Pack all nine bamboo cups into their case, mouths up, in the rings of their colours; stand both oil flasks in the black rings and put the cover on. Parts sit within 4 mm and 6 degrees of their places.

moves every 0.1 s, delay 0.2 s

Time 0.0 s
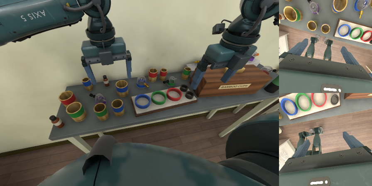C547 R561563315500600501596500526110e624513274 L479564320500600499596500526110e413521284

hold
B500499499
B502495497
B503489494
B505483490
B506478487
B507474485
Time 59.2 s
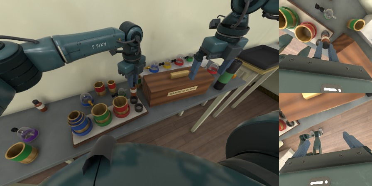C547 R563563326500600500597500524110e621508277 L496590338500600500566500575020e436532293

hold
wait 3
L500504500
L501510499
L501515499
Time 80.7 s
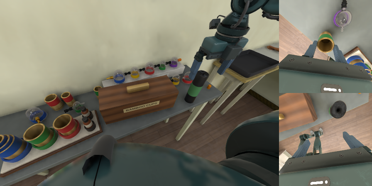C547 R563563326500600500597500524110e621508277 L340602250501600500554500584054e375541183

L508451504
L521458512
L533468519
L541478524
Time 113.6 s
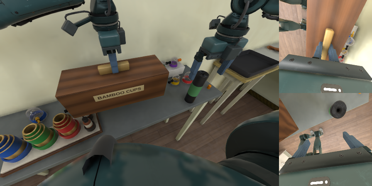C547 R563563326500600500597500524110e621508277 L479557324500600500469500595020e418515285

L452492475499496500500
L452493476500496500500
L452493476500496501500
L452493475499496501500
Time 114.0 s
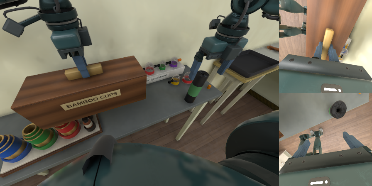C547 R563563326500600500597500524110e621508277 L458553313501600500464501593020e400514273

L452493475499496500500e468504461
L452494475500496500500e470504458
L452496476500496500500e474501455
L453499476500497500500e477504454
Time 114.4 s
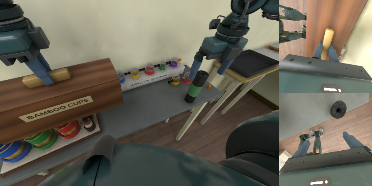C547 R563563326500600500597500524110e621508277 L438551303500600499459501591020e384516258

L457505478500497500500e481510459
L465511482
L476513488
L488513494499499500500
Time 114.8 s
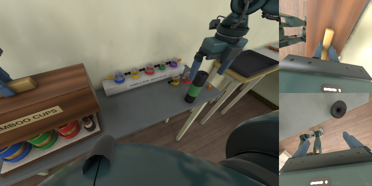C547 R563564326500600500597500524110e621508277 L419552293501600500455500589020e374519239

L496509498
hold
hold
hold
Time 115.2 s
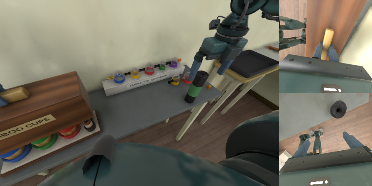C547 R563564326500600500597500524110e621508277 L414558291501600499454501589020e371523232

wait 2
L500505500
L499513500
L499524500500500501500
L500532500
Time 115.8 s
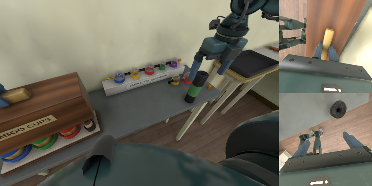C547 R563564326500600500597500524110e621508277 L414559291501600499454501589020e371524232

L500537500
L500537499
L500533499
L500528499e499507498
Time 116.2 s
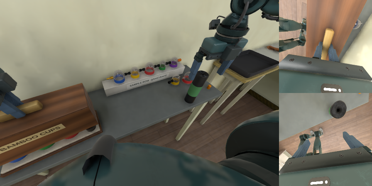C547 R563564326500600500597500524110e621508277 L414574291500600499454500589020e370529231

L500520500e499503498
L500513500
L500508500
L501506500
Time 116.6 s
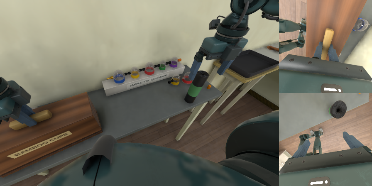C547 R563563326500600500597500524110e621508277 L413585291500600499454501589020e370532230

L501503500
L500500500
hold
hold
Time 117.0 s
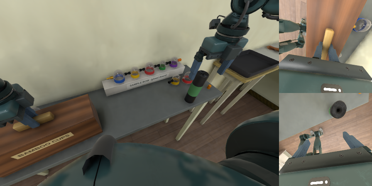C547 R563563326500600500597500524110e621508277 L414588291500600499454501589020e370533230

L500500500501500500510
hold
hold
hold
L500496499500500500530
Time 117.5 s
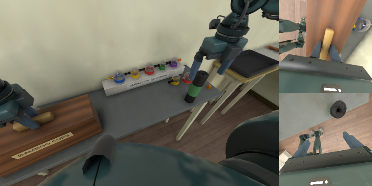C547 R563563326500600500597500524110e621508278 L414588291500600500454500589030e370533230

L500488499
L500476499
L501463499
L503457495
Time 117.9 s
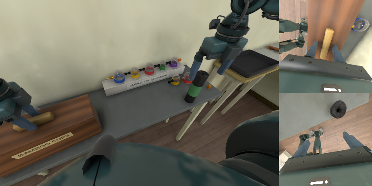C547 R563563326500600500597500524110e621508277 L413584291500600500454500589053e370532229

L505458489
L506468487
L505479489e501491497
L503489493e501493498
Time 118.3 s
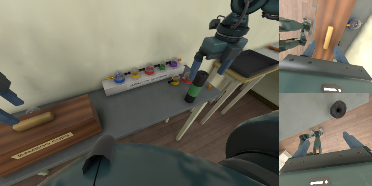C547 R563563326500600500597500524110e621508277 L415567288500600500454500589060e370528229

L501496497
hold
hold
hold
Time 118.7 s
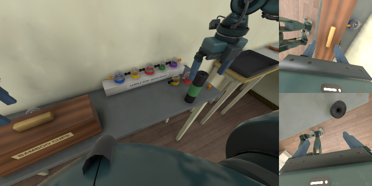C547 R563564326500600500597500524110e621508277 L416563285500600500454500589060e370526228

hold
hold
hold
hold
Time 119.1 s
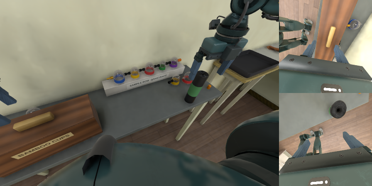C547 R563564326500600500597500524110e621508277 L416563285500600500454500589060e370526228

hold
hold
hold
hold
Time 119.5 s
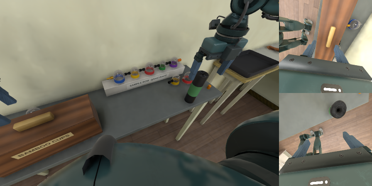C547 R563564326500600500597500524110e621508277 L416563285500600500454500589060e370526228

done
